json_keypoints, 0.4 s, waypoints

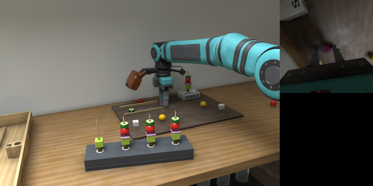R 838 343 26, 0 0 -100, -98 -22 0, 39. Base. Camera -182 475 419, 95 -3 -32, -4 -100 -5
{"arm": {"points": [837.8, 342.8, 145.9, 866.3, 349.1, 25.8, 808.8, 336.1, 26.0]}, "base": [0.0, 0.0, 0.000]}

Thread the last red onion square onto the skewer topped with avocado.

{"arm": {"points": [837.8, 342.9, 144.8, 858.5, 347.4, 24.8, 816.6, 338.0, 24.9]}}
